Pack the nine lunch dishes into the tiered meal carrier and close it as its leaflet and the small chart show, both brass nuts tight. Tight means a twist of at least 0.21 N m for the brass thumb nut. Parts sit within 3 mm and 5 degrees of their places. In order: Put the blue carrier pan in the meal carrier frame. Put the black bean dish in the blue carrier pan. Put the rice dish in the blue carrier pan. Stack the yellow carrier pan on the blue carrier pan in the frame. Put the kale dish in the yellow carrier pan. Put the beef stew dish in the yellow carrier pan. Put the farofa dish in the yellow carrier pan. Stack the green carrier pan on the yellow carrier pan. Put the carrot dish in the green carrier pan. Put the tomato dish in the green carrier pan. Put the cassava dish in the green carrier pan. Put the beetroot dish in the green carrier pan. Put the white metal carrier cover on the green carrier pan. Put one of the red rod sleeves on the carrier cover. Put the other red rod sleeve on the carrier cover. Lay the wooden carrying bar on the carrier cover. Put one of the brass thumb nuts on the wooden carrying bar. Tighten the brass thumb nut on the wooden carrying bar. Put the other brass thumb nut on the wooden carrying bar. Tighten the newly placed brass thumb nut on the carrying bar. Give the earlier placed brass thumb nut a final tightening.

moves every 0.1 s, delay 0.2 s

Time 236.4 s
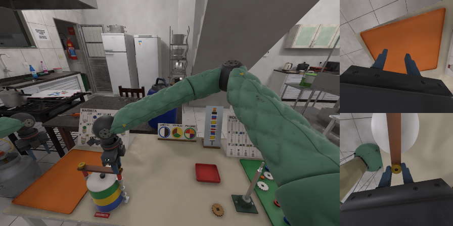C528 R447625345501600499502501600027e563529371 L327641379500600500558500581048e316562254

R500499500501555500500e491491497
R500499500501554500500
R500499500501554500500e491489496
R500499500501555500500
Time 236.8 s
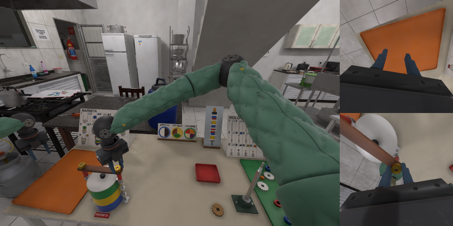C528 R447626345500600499575500566027e562524369 L327641379500600499558500581048e316562254

R500499500501554500500
R500499500501555500500e489487495
R500499500500555500500
R500499500500553500500
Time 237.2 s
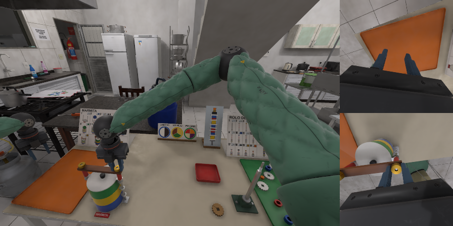C528 R447625345500600499599500489026e560517367 L327641379500600500558500581048e316562254

R500499500500546500500e487488494
R500499500500538500500
R500499500500522500500
hold
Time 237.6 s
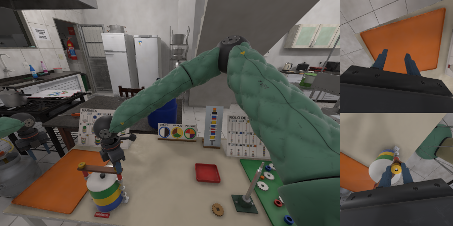C528 R447626345500600499562500422026e557509364 L327641379500600500558500581048e316562254

hold
R500499500500500500510
hold
hold
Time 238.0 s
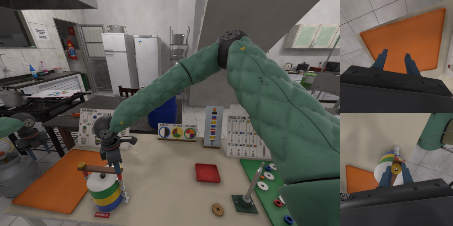C528 R447626345500600499546500411026e556507363 L327641379500600499558500581048e316562254

hold
R502498499501497500500
R503498499501484500500
R502498499500469500500
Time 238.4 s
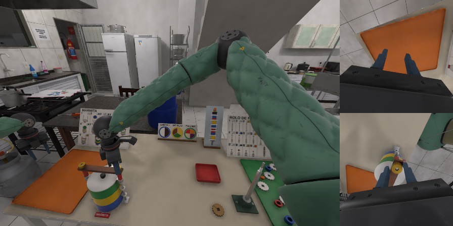C528 R447626345500600500546500411036e556507362 L328641379500600499558500581048e317562254

R502499499500457500500
R501499499500449500500
R501499499500446500500e502524510
R501499499500446500500
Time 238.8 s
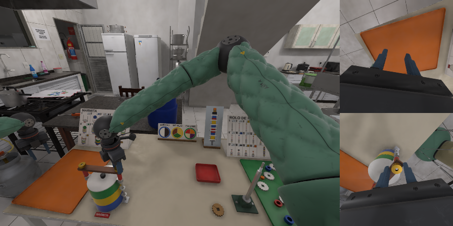C528 R447626345500600500578500438036e558511365 L328641379500600500558500581048e316562254

R501498499500447500500
R501498499500446500500e502522508
R501499499500445501500e501519506
R501499499500446501500
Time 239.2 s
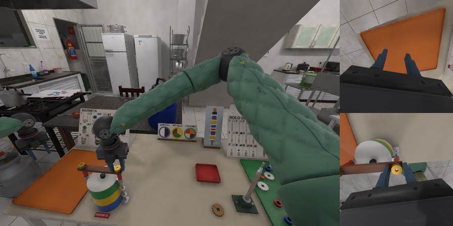C528 R447626345501600500597500525036e561521369 L327641379500600500558500581048e316562254

R501499499500447500500
R501499499500445500500e499518506
R501499499500445500500
R502499499500447500500
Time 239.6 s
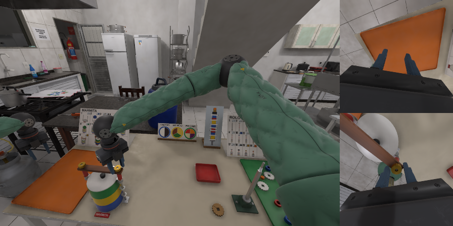C528 R447625345500600500556500583036e563526370 L327641379500600500558500581048e316562254

R502499499500446500500e499516504
R501498499500446501500
R501499499500445501500
R501499499500447500500e499514504
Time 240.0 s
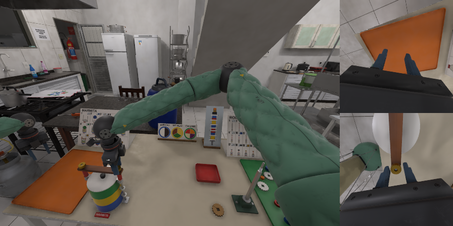C528 R447626345500600500477500597036e564531371 L327641379500600499558500581048e316562254

R501499499500445500500
R501499499500446500500e497513503
R502499499500446500500
R501498499500445500500
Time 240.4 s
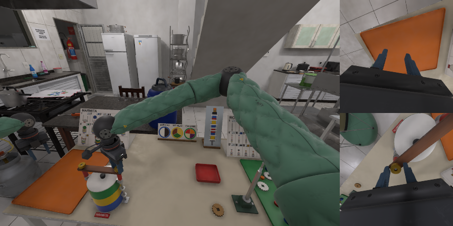C528 R447626345500600500408500539036e566537373 L327641379500600500558500581048e316562254

R501499499500446500500e496511502
R501499500500446500500
R501498499500447500500
R501498499500446501500e498511502
